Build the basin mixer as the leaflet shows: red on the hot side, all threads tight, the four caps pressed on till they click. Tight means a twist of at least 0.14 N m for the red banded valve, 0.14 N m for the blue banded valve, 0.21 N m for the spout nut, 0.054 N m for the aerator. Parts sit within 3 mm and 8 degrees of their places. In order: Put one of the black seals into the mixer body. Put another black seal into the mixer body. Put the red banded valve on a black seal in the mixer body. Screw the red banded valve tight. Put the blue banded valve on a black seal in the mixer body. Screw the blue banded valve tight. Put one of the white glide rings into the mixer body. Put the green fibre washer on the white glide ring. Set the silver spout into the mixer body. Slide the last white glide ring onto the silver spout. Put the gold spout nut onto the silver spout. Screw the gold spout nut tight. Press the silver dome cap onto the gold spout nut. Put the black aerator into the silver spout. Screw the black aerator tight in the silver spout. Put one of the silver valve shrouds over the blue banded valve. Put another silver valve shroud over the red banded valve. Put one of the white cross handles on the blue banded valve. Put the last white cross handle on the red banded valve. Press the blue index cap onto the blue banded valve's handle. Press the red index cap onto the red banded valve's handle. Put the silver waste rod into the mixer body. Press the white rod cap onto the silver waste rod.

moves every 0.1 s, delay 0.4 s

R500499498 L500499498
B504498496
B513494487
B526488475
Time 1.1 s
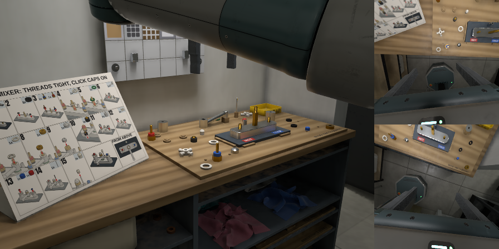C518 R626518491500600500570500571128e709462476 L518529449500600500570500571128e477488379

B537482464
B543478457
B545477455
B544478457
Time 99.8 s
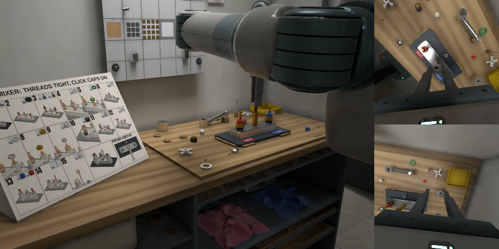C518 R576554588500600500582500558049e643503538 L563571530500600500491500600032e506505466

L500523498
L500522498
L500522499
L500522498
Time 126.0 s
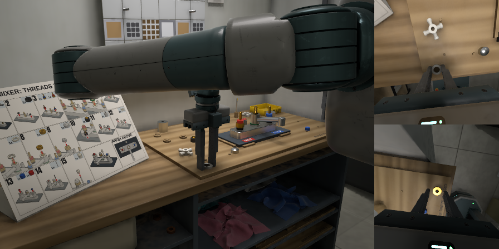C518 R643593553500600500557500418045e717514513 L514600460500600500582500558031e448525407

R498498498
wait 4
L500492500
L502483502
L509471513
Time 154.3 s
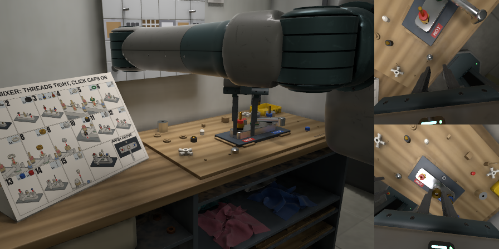C518 R563570530500600500542500591029e647506538 L544582480500600499598500482041e469515441

R500507499
R500510499
R500511499
R500511498
R500510499
R500508499
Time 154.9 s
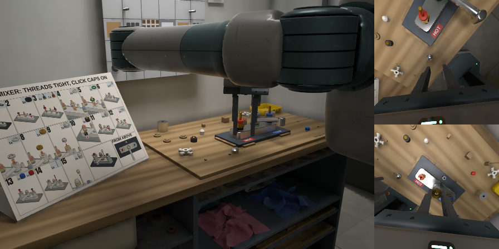C518 R563571530500600500542500591029e647507538 L544582480500600499598500482041e469515441

R500505499
hold
hold
hold
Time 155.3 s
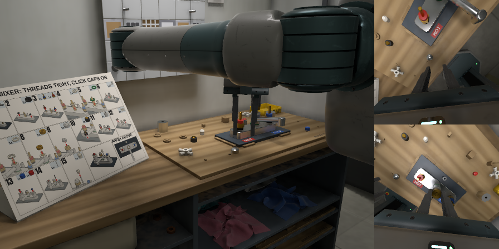C518 R563575530500600500542500591029e647509538 L544582480500600499598500482041e469515441

R500501499500523500500
R500501499500546500500
R500501499500564500500e500499500
R500501499500571500500
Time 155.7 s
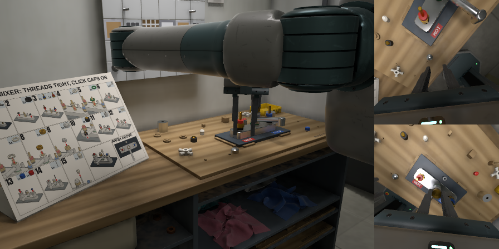C518 R563576530500600500542500591029e647509538 L544582480500600499598500482041e469515441

R500501499500574500500
R500501499500575500500
R500501499500575500500
R500501499500575500500
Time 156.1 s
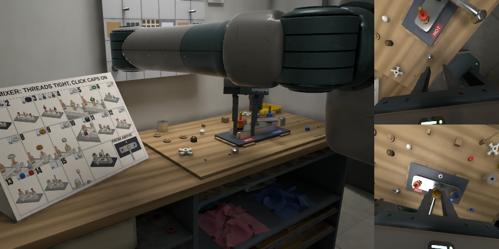C518 R563576530500600500579500562029e647509538 L544582480500600499598500482041e469515441

R500501499501575500500e499499500
R500501499501575500500
R500501499500575500500
R500501499500575501500
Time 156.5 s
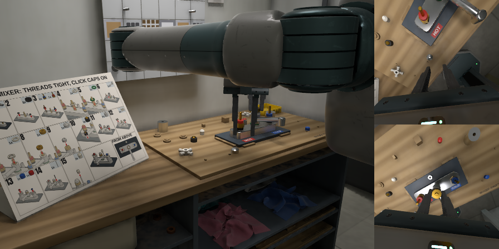C518 R563576530500600500597500475029e647509538 L544582480500600499598500483041e469515441

R500501499501575501500
R500501498501575500500e498499500
R500501498500575500500
R500501498500575500500
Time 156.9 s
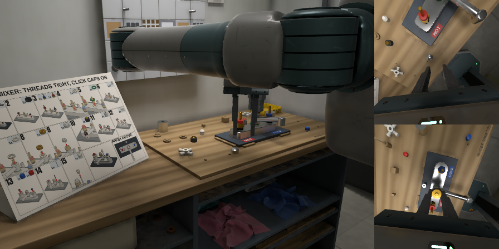C518 R563576530500600500548500412029e647509538 L544582480500600499598500482041e469515441

R500501498500575500500
R500501498501575500500e498499500
R500501498501575500500
R500501498500575500500
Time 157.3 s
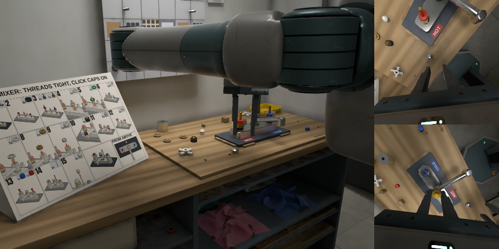C518 R563576530500600500478500402029e647508538 L544582480500600499598500482041e469515441

R500501498500575500500
R500501498500576500500e499499500
R500501498500575500500
R500501498500575500500
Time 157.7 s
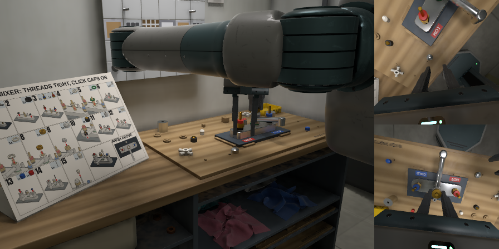C518 R563576530500600500414500450029e647508538 L544582480500600499598500482041e469515441

R500501498500575500500
R500501498500572500500
R499501498500553500500
hold
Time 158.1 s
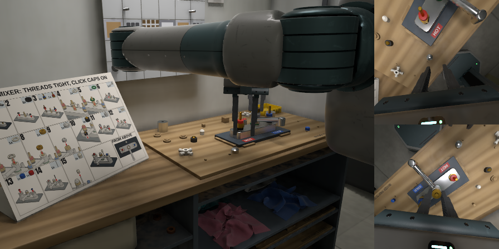C518 R563576530500600500404500529029e647507538 L544582480500600499598500482041e469515441

hold
hold
hold
hold
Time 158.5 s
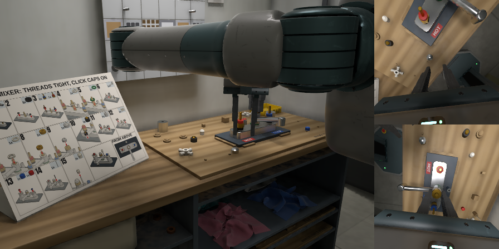C518 R563576530500600500449500586029e647508538 L544582480500600499598500482041e469515441

R500499499
hold
hold
hold
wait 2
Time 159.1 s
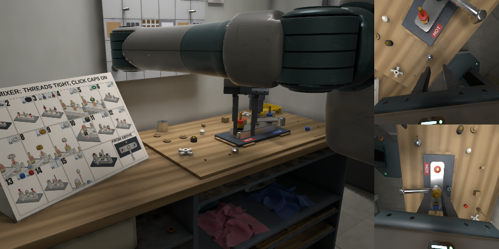C518 R563576530500600500452500588029e647508538 L544582480500600499598500483041e469515441

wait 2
R500499499500500500514
R500499499500500500513
hold
R500499498501486500500
R500500498501463500500
R500501498500442500500
R500500498500430500500
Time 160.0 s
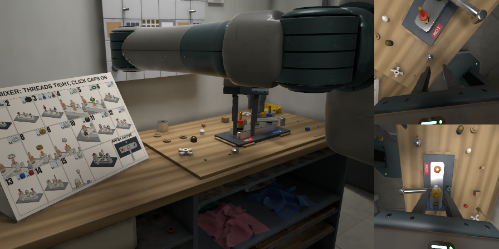C518 R563576530500600500452500588042e647508538 L544582480500600499598500483041e469515441

R500500499500426500500
R500499499501424500500e499501500
R500499499501423500500
R500498499500423500500
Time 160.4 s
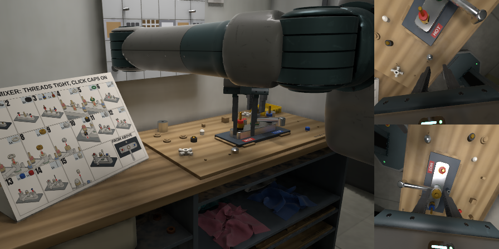C518 R563576530500600500427500569042e647508538 L544582480500600499598500482041e469515441

R500499499500423499500
R500499499500423500500
R500499499500423500500e499501500
R500498499500423500500
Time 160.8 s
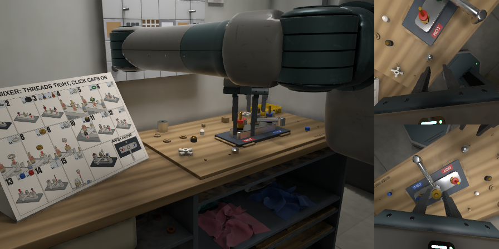C518 R563576530500600500402500482042e647509538 L544582480500600499598500482041e469515441

R500498499500423500500
R500499499500423500500
R500499499500424500500
R500499499500424500500e499500500 Le500501500
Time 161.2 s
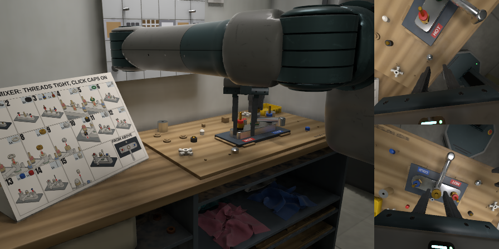C518 R563577530500600500440500420042e647509538 L544582480500600499598500482041e469515441

R500499499500423500500
R500498499501423500500
R500498499501423500500
R500498499500423500500
